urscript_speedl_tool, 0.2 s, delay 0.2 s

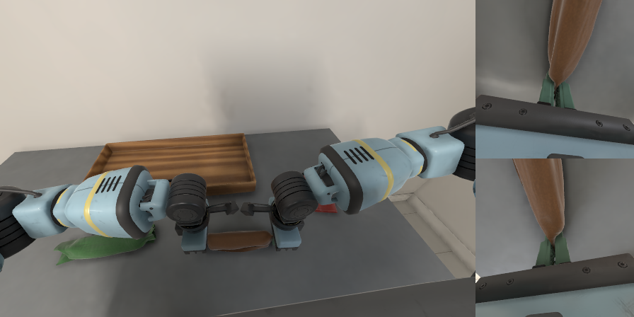R 104 497 193, -1 100 0, -6 0 100, 4. L -95 497 187, 0 100 -1, 6 -1 -100, 5. Base. Head -7 45. Camera 509, 0 70 71, 100 0 0

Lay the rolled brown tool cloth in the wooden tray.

speedl(in_tool([0.013, 0.029, -0.110, 0.00, 0.00, 0.00]), a=5) # right
rq_move(246) # right
speedl(in_tool([-0.008, -0.028, -0.112, 0.02, 0.00, 0.00]), a=5) # left
rq_move(245) # left
set_base([0.000, 0.000, 0.00])
set_head([0.00, 0.00])
